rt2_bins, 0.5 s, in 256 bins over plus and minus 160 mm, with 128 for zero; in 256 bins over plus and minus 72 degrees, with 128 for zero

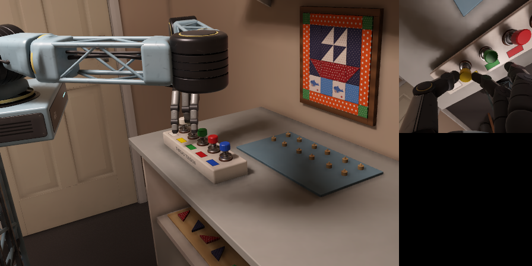R 543 226 115, 0 0 -100, -39 -92 0, 24, tips 0 -25 175, 30 94 176, 0 23 178, -30 95 176. Base. Camera 351 -1066 541, 15 93 -35, 98 -19 -8

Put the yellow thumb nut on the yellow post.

0 128 128 124 128 127 128 239 128 128 128 128 128 128 128 128 128 128 128 128 128 128 128
